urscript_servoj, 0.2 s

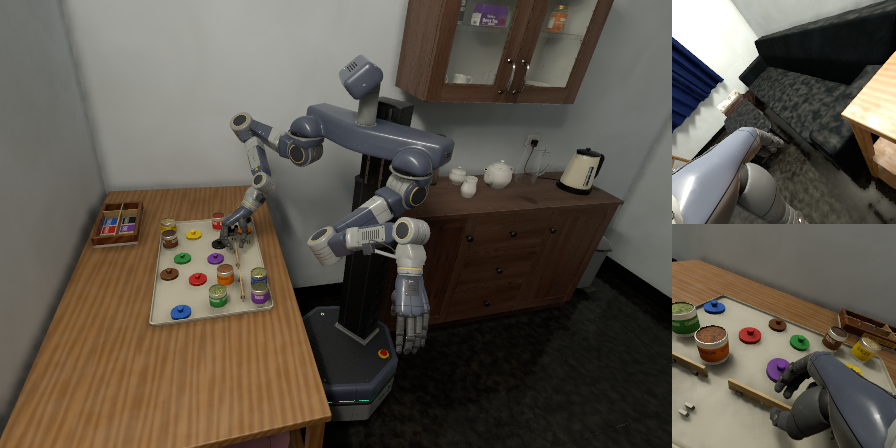R joints 82 90 -126 135 15 -57 124, 376 -252 45, 20 30 -93, 84 -55 0, 18, tips 15 30 125, 24 64 125, 6 64 125, -10 40 66, -21 39 60. L joints -20 61 66 116 -46 -94 -36, 421 415 145, 0 -1 -100, -77 -64 0, 96, tips 15 12 123, 21 -106 124, 4 -106 125, -13 -107 122, -28 -104 102. Torso joints 518. Base. Camera 1074 670 817, -70 -50 -50, -62 78 9
servoj([1.4319, 1.5646, -2.2061, 2.3625, 0.2589, -1.0025, 2.1566]) # right
rq_move(206) # right
set_thumb([0.015, 0.030, 0.125]) # right
set_index([0.024, 0.064, 0.125]) # right
set_middle([0.006, 0.064, 0.125]) # right
set_ring([-0.010, 0.040, 0.066]) # right
set_little([-0.021, 0.039, 0.060]) # right
servoj([-0.3450, 1.0704, 1.1472, 2.0272, -0.8043, -1.6419, -0.6333]) # left
rq_move(0) # left
set_thumb([0.015, 0.012, 0.123]) # left
set_index([0.021, -0.106, 0.124]) # left
set_middle([0.004, -0.106, 0.125]) # left
set_ring([-0.013, -0.107, 0.122]) # left
set_little([-0.028, -0.104, 0.102]) # left
set_torso([0.518])
set_base([0.000, 0.000, 0.0000])

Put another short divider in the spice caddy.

servoj([1.4315, 1.5145, -2.2528, 2.3329, 0.1936, -1.0034, 2.1646]) # right
set_index([0.023, 0.064, 0.125]) # right
set_ring([-0.010, 0.040, 0.065]) # right
servoj([-0.3445, 1.0712, 1.1463, 2.0275, -0.8052, -1.6427, -0.6338]) # left
set_base([0.000, 0.000, -0.0004])
